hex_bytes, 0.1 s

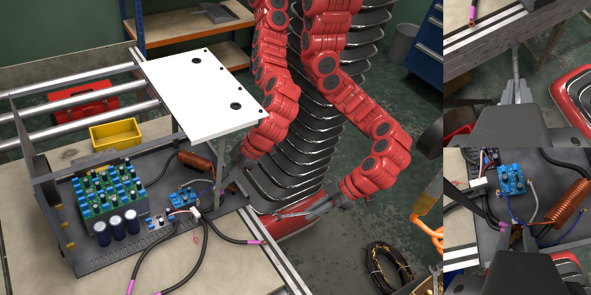R 55 854 688, -49 87 -10, -21 0 98, 21. L 311 893 609, -59 81 -3, -6 0 100, 9. Camera 916, 4 72 69, 100 -6 0

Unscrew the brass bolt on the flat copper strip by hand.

7EF80080D7947F98B2BD3800800800800800800FFF
